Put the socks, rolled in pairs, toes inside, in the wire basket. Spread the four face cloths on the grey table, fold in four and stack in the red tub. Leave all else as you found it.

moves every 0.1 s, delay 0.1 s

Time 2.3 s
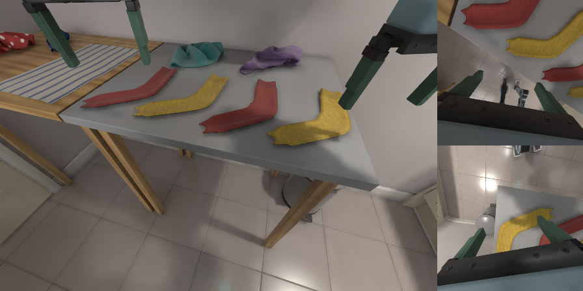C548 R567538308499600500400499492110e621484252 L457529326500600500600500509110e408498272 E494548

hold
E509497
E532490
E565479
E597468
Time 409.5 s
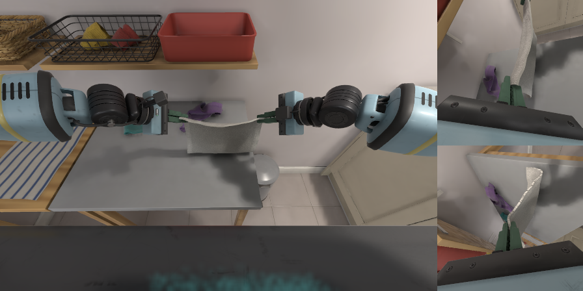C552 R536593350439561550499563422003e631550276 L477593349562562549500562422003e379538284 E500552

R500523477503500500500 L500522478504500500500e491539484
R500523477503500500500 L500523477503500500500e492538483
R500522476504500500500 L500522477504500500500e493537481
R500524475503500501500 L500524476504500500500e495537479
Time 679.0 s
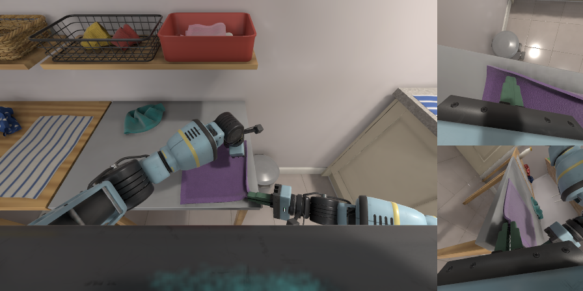C552 R529639306411531533482408535004e634581254 L528642355531591526499527404000e449591294 E500552

L506499508502500499500
L507500508
L508500507502501499500
L507500507502501498500
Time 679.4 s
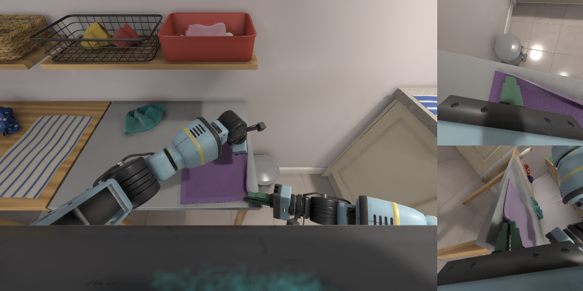C552 R529639306411531533482408535004e634581254 L532641358532590528499530404000e453589294 E500552

L507500506
L509499506501500499500
L510498506501500499500
L509497504501500499500
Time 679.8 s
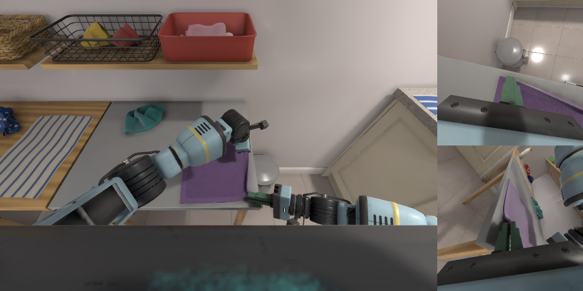C552 R529639306411531533482408535004e634581254 L535641361535589529499531405000e457587294 E500552

L507496503502500499500
L502493501502500499500
L498489498502501499500
L495485496503501499500
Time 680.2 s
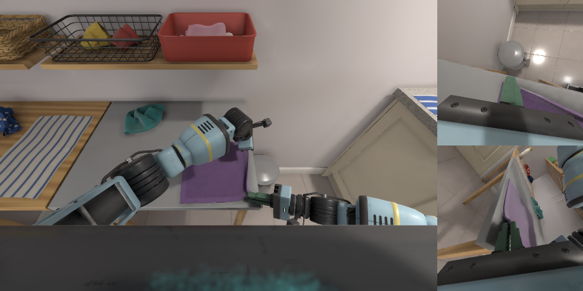C552 R529639306411531533482408535004e634581254 L537639362536588531499534406000e459586295 E500552

L495483494503500499500
L496485495502500499500
L497489497
L498495498
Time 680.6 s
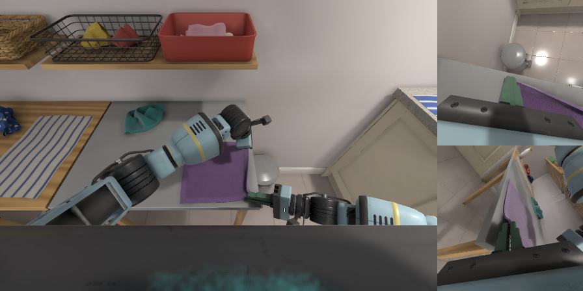C552 R529639306411531533482408535004e634581254 L535632360538586534499537407000e453588295 E500552

hold
hold
R501500499 L497498498501500500500
R503501498 L493496495502500499510
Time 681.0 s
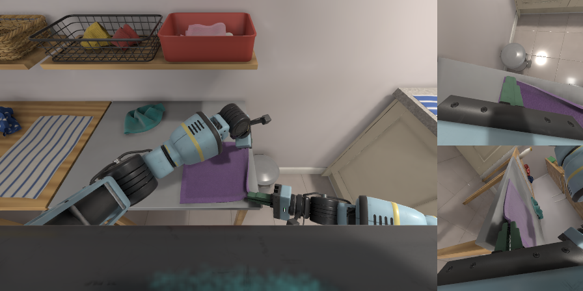C552 R529639306411531533482408535004e634581254 L535631359538586534499537407000e452588295 E500552

R505502497 L487495491503501499507
R506503497 L481494488503501499500
R506502497 L476492485504501498500e465509495
R505502498500500500510 L473491482505501497504
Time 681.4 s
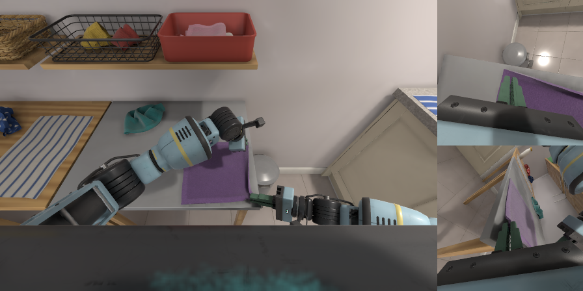C552 R531639305411531533482408535004e634580253 L528628355539584538499542409004e443591294 E500552

R503501499500500500505 L471491479505501497500
R502500500 L471491478505501498505
R501498500500500500503 L470491478506502498500
R501497500500500500507 L471492478506502497500
